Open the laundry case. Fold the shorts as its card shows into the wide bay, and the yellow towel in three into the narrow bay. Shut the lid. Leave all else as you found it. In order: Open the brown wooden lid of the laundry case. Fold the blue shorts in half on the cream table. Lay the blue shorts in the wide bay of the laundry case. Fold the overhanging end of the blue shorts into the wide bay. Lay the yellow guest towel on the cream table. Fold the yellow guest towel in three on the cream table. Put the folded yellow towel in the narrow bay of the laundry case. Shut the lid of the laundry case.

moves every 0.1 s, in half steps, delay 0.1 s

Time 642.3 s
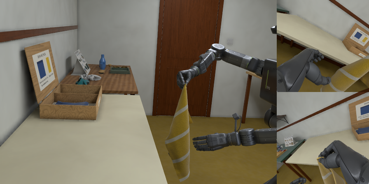C514 R572579629494550414401488500000t517542624i523553626m505548626r487547622l472549609e641542735 L590637576456542579587500549070t515496624i521411625m504411625r488410622l472408608e689590504

hold
hold
hold
hold
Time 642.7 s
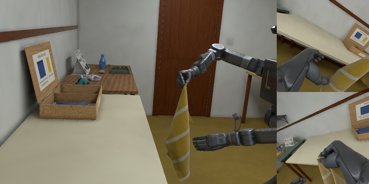C514 R572579629494550414401488500000t517542624i523553626m505548626r487547622l472549609e641542735 L590637576456542579587500549070t515496624i521411625m504411625r488410622l472408608e689590504

hold
L520496530502490502500t500495500i500506500m500505500r500505500l500504501e509526509
L541496561507482505500l500505501e517554520
L553496578509478505500t500495500i500506500m500505500r500505500l500505500e520576532
L551494576507476507500t500495500i500505500m500505500r500505500l500504500e520584542
